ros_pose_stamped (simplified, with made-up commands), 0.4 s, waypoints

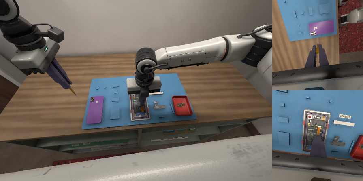R 390 -72 46, 0 0 -100, -4 -100 0, 0. L 436 229 188, 0 0 -100, -100 4 0, 10. Base. Head -8 54. Camera 142 -10 507, 58 -8 -81, -13 -99 0
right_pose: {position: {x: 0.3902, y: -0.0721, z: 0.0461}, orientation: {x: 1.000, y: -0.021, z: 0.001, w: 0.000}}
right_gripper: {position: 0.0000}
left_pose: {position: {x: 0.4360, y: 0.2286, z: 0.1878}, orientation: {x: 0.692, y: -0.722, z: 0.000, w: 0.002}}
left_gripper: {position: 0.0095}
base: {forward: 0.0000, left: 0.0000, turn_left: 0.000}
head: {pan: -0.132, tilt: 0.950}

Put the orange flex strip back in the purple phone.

right_pose: {position: {x: 0.3902, y: -0.0717, z: 0.0305}, orientation: {x: 1.000, y: -0.021, z: 0.001, w: 0.000}}
left_gripper: {position: 0.0000}
base: {forward: 0.0000, left: -0.0001, turn_left: 0.000}
head: {pan: -0.134, tilt: 0.949}
